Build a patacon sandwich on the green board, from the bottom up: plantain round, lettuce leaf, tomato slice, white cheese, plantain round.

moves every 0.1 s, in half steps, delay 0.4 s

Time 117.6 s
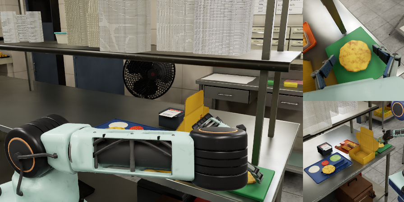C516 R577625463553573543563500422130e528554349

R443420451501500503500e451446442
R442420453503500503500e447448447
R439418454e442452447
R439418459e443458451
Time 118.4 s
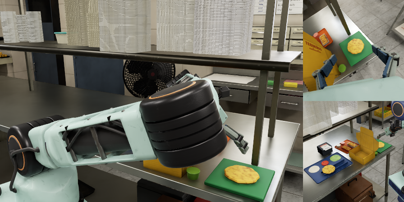C516 R557592447552572545562503422127e511531328

R417436510499492502500e479470504
R409448529499492502497e494460524
R406468547497492503500
R407482560497490503500
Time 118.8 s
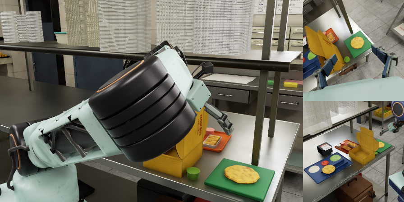C516 R541572439551573547564504424124e499524319

R415498572498490504500
R422510580499490502500
R434526587500490500500
R446538590501490498497
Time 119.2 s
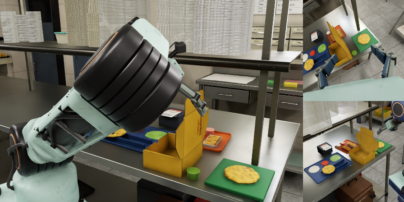C516 R522561444547574548568504427121e497515323

R460548594502488496500
R471554594503488497497
R479560593503490497500
R485560591503490497500
